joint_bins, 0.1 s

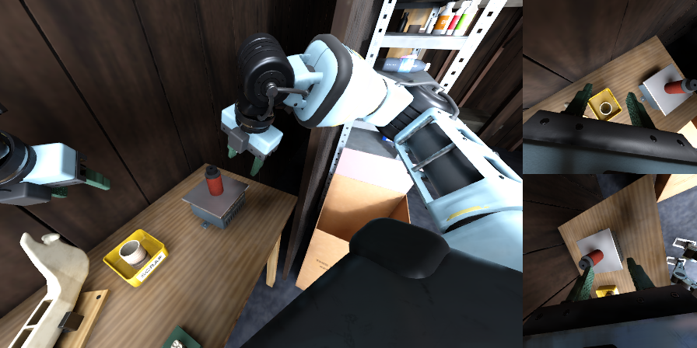R joints 127 48 -77 119 -93 96 141, 481 -199 240, 36 2 -93, -88 -34 -34, 59. L joints 121 33 -75 105 -108 88 55, 570 105 247, 52 -15 -84, -28 -96 0, 61. Torso joints 415. Base. Camera 180 -47 481, 64 -43 -64, -56 -83 0

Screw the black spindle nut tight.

128 136 131 139 126 126 124 138 128 128 128 128 128 128 128 142 128 128 128 128
